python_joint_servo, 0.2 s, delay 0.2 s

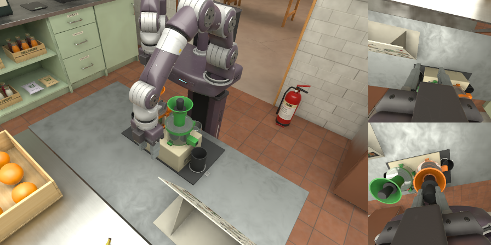R joints -43 -7 30 112 0 45 40, 272 10 374, -1 -1 -100, 6 -100 1, 30. L joints 7 24 32 75 0 48 -4, 502 243 304, 1 0 -100, 6 -100 0, 45. Torso joints 834. Base. Camera 810 648 903, -56 -47 -68, -68 74 4
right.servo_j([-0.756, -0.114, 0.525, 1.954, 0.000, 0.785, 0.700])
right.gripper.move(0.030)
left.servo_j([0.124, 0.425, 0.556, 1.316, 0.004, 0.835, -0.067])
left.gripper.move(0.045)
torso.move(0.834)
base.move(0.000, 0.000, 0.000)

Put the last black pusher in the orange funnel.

right.servo_j([-0.755, -0.048, 0.573, 1.980, 0.000, 0.642, 0.699])
right.gripper.move(0.000)
left.servo_j([0.124, 0.415, 0.583, 1.299, 0.004, 0.836, -0.068])
torso.move(0.836)
